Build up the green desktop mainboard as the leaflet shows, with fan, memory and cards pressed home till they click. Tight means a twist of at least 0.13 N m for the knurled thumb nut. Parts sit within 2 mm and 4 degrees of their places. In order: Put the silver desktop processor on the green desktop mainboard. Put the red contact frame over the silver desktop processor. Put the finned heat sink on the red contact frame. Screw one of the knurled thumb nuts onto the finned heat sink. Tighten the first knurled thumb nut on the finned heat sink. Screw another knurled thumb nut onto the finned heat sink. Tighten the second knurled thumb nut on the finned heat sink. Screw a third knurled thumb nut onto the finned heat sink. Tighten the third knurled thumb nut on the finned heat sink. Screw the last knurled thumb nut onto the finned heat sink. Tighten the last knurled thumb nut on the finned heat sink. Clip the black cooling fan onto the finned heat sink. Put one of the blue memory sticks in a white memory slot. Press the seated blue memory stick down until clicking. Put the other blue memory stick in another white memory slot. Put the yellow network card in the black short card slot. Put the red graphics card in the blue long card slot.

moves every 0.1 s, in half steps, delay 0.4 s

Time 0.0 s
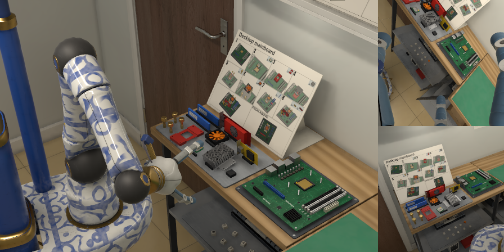C535 R485732529536549579592496460142t500418647i571541647m429541647e429659540

hold
B504500500
B513498500
B524497500
B532496500
B534495500
B530496500
B522497500
B511498500
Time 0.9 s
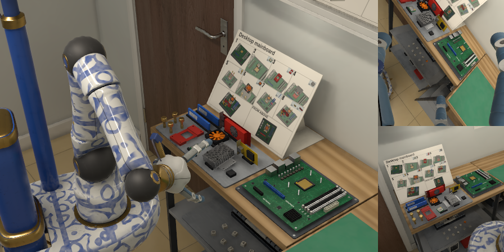C535 R493732530537549579592496460142t500418647i571541647m429541647e435659541

hold
hold
hold
hold
hold
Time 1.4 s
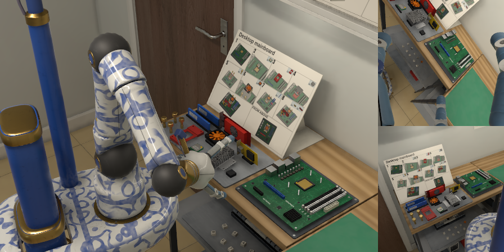C535 R504732533536549579592496460142t500418647i571541647m429541647e448659544

hold
hold
hold
hold
hold
hold
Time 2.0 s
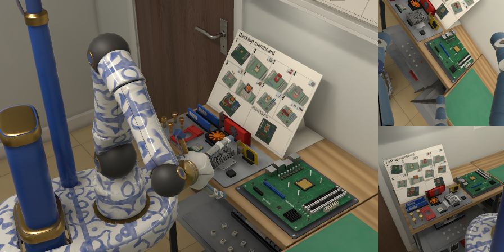C535 R504732533536549579592496460142t500418647i571541647m429541647e448659544

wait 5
R498500519488496492500t500502500i498499500m502499500
R498498539478490486500t500508500i493496500m507496500
R497498551473488481500t500512500i490494500m510494500
R498498549471488481500t500511500i491495500m509495500
R497498547469486482500t500508500i491495500m509495500
R497498547469484482500t500506500i491495500m509495500
R497498545471484482500t500505500i491495500m509495500
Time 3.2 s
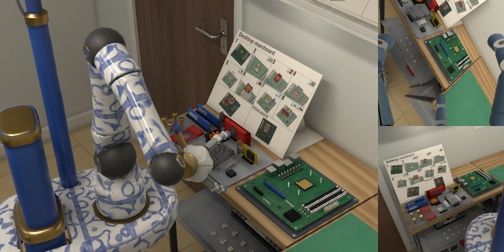C535 R504732538537555575593485466136t500424647i566538647m434538647e445658550

R497498545471482482500t500505500i491495500m509495500
R497498545472480483500t500507500i491495500m509495500
R497498545472480483500t500508500i491495500m509494500e461520557
R497498545474480484500t500508499i490494499m510494499e471524564
R497500545474478484500t500508499i490494495m510494495e479526565
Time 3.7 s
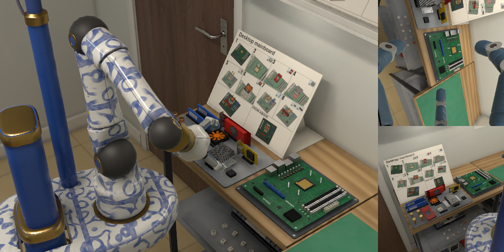C535 R503732551538568563591461487106t500437647i551530647m449530647e433659569

R497500545476474485500t500508500i490494491m510494491e478526554
R497498545478472486500t500508500i489494487m511494487e476524544
R497500545481472485500t500511495i491495490m509495490e473524536
R499500546483470484500t500512491i496498495m503498495e476522533
R499500546484468486500t500511488i498499498m502499498e482520531
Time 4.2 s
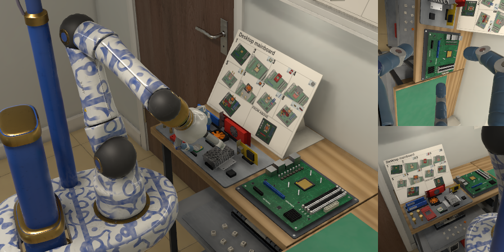C535 R503733563538577552584448517074t500449646i536521644m464521644e424665586

R499500546484468486500t500510493i498499499m502499499e482520525
R497500545487468485500t500504501i495497498m505497498e483518519
R497500545489468486500t500498501i499500500m501500500e484512512
R499502546490466487500t500500497i501500501e489510510
R497502545492464488500t500502495i502501501m498501501e494510508
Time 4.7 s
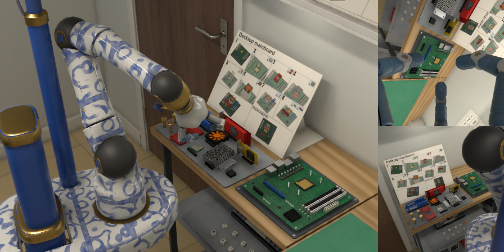C535 R502733576534581547567444549047t500466636i526515633m473515633e418672596

R498502543495464487500t500500499i499499499m501499499e494508508
R498504543496466485500t500502500i495497498m505497498e495504502
R499504541498466484500t500499500i500500501m500500501e495502502
R499504541498466484500t500502498i499499500m501499500e499504506
R498504543498466486500t500501499i503502501m497502501e499500502
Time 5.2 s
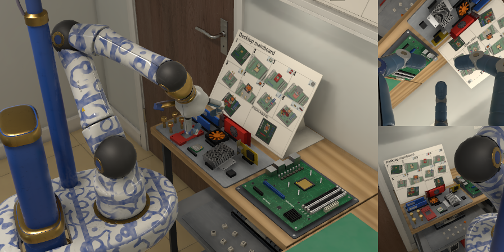C535 R501733589529582549539443572043t500469633i525515633m475515632e414676600

R498506543498466486500e501500503
R499506541498466484500e501500498
R498508543498466484500e501502503
R497508540498466484500e502500501
R499510541499466482500e503502503
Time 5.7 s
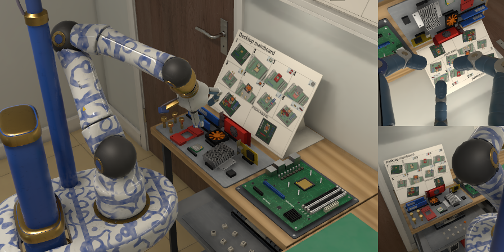C535 R501735601524580555506442581041t500470632i524514632m476514632e413677602

R499512541497466481500e502500501
R499514541497466481500e502496496
R499516541497468481500e502500501
R498518539496468480500e503506508
R498520539493468481500e504502506
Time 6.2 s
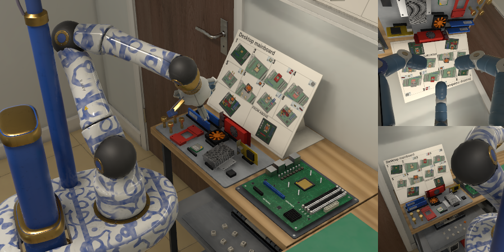C535 R500737613517578560470446579043t500470633i525515632m475515632e413677602

R499522537490468483500e504500502
R500524535488468482500e504500502
R499528532488468482500e502502505
R498530530488470484500e505504509
R500530529485470485500e504506511
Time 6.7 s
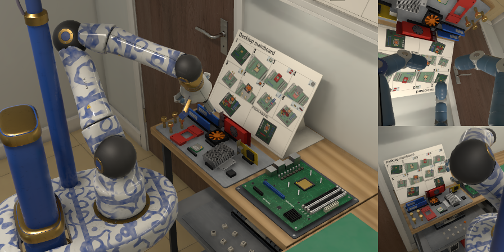C535 R500742624511579560438458567043t500470633i525515632m475515632e414677603

R499532526482470486500e505508513
R498532523482470486500e506510516
R499534522482470487500e507512519
R500538520481470489500e516492498
R501540518481470489500e530466467
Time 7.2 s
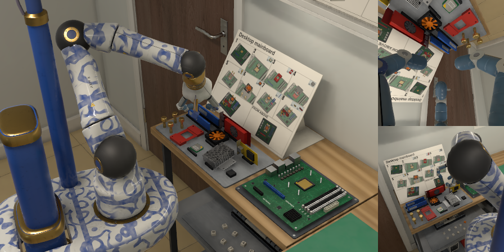C535 R499751633507585552416477548043t500470633i525515632m475515632e416678605

R500538515480468491500e539456456
R498536514479468493500e544468469
R500538515479468493500e541480486
R499540513479468493500e543490497
R500542511480468495500e544496504
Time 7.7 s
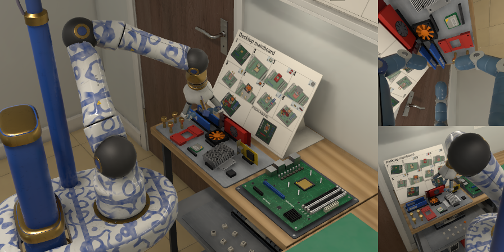C535 R499762638503592538403493524043t500470633i525515632m475515632e420676604

R500542511479468497500e546502510
R500544511478468499500e548506515
R500546511479468502500e551510518
R500550509481468503500e552514521
R500552509483468503500e555518520
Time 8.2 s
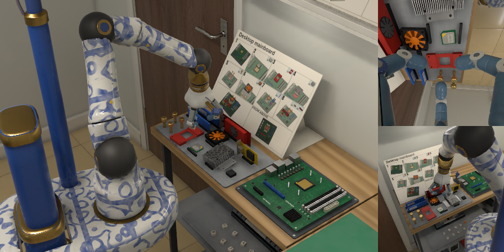C535 R499773641499598519400500493043t500470633i525515632m475515632e433671601

R500550509485470504500e554518517
R500542504491480505500e540516514
R499532502497490503500e524512511
R498516499e511504505
Re504500500
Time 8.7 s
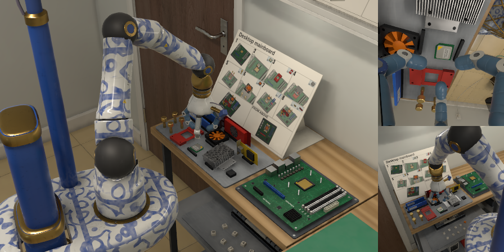C535 R499787643494600499407494464043t500470633i525515632m475515632e447675607

R500500500
R500500500
R500496500
R501476498
R500454500
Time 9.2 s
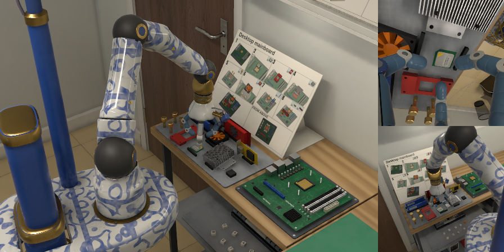C535 R499793644492600496410491458043t500470633i525515632m475515632e453678609

R500448500e476484485
R500456500
R499474502
hold
hold
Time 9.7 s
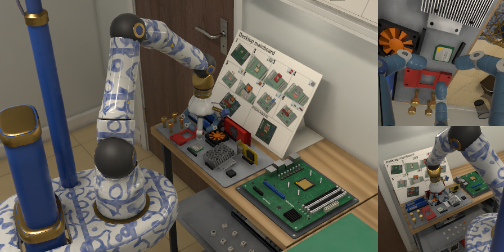C535 R499786644493600496410492458043t500470633i525515632m475515632e452675607

R500500500
hold
R500496500501500498500
R501486503502498496500
R502472505502498495500
R500458509504498491500e476484480
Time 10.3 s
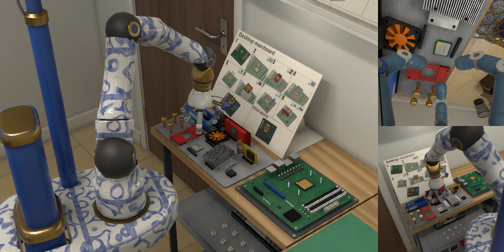C535 R499781644493600496410492458043t500470633i525515632m475515632e449674605

R500444511507496485500e467480472
R499432513507496484500e465476460
R499422513509496484500e467474450
R498414510514498484500e472472441
R497410507515498485500e478470431
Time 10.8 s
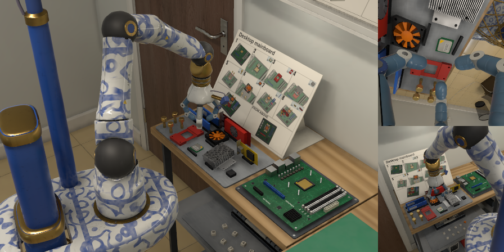C535 R499776645497600498410497457043t500470633i525515632m475515632e446671602

R497410503516498488500e488472424
R499416497517500492500e500474421
R501424492518502495500e516478420
R506438487516502498500e531484422
R510458487514502504500e548490432
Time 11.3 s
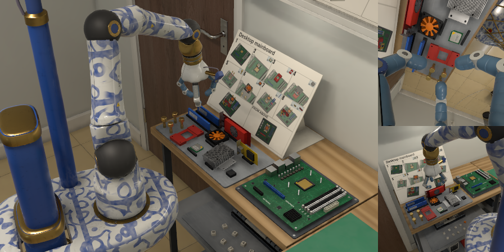C535 R499754648512599510412515455043t500470633i525515632m475515632e438664587

R516482489511504509500e562498445
R517506490506504511500e574504457
R516528494501502513500e583510471
R513550499497502516500e588518489
R509568504493502516500e587524506
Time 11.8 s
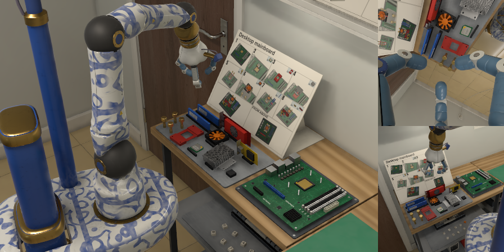C535 R500735646516596525412525459043t500470633i525515632m475515632e445658565

R505580504487500514500e580528523
R498588505484498512500e571530536
R491592505482498512500e561530545
R488590503481498507500e550530549
R485584500482496505500e538530548
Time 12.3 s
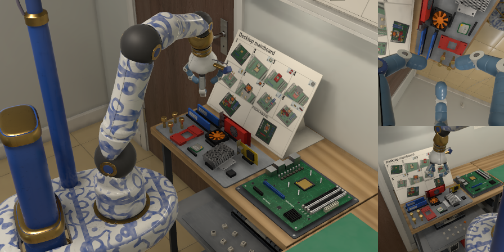C535 R504745645503597524408513462043t500470633i525515632m475515632e467662560

R484576497483496503500e529528548
R485564495484496502500e521524542
R487550494487496501500e513520534
R491536496491498500500e508514526
R495522498495498498500
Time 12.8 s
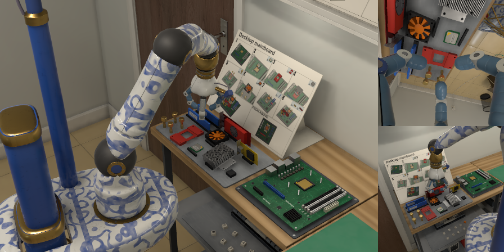C535 R501770646493599507409497459043t500470633i525515632m475515632e484671572

hold
R498500499500500500500
hold
hold
R500500500t500506499
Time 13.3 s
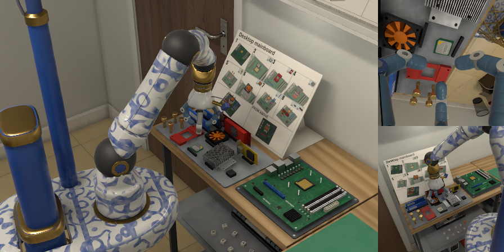C535 R499783645492600496410491457043t500470633i525515632m475515632e488676580

Rt500502503
Rt500502503
Rt500507498
Rt500507498
Rt500507497
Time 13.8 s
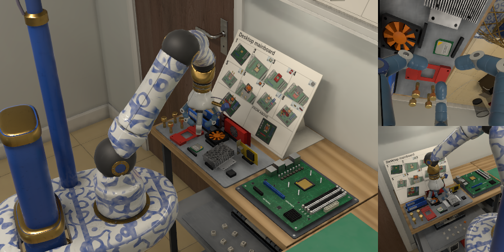C535 R498783644492600496410491457041t500473632i525515632m475515632e488676580

Rt500507497
Rt500507497
Rt500507497
Rt500507497
Rt500507496
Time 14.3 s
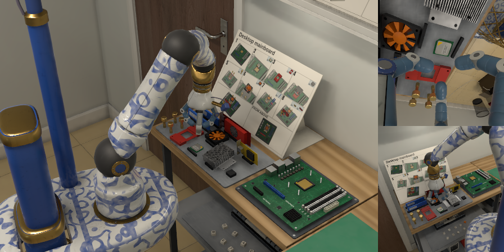C535 R498783644492600496410491457036t500481632i525515632m475515632e488676580

Rt500507496
Rt500503502
Rt500503502
Rt500506497
Rt500506496
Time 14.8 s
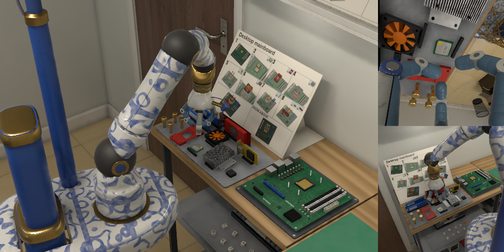C535 R498783644492600496410491457028t500492626i525515632m475515632e488676580

Rt500506495
Rt500506495
Rt500506495
Rt500506495
Rt500506495
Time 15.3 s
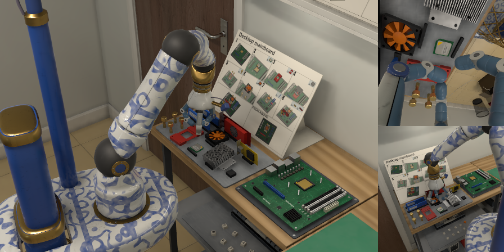C535 R498783644492600496410491457023t500500624i525515632m475515632e488676580

Rt500505495
Rt500505494
Rt500505494
Rt500505494
Rt500505494
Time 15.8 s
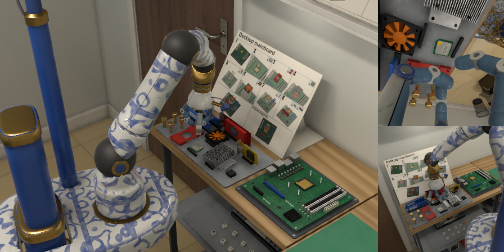C535 R498783644492600496410491457030t500510616i525515632m475515632e488676580

Rt500504495
Rt500504495
Rt500504496
Rt500504496
Rt500504496
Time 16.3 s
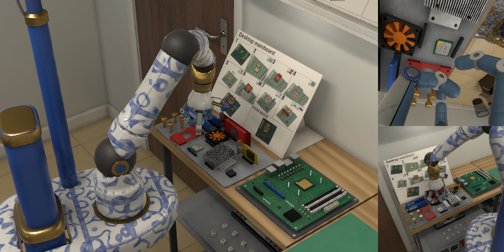C535 R498783644492600496410491457035t500517607i525515632m475515632e488676580

Rt500504497
Rt500504498
hold
Rt500502501
Rt500502502
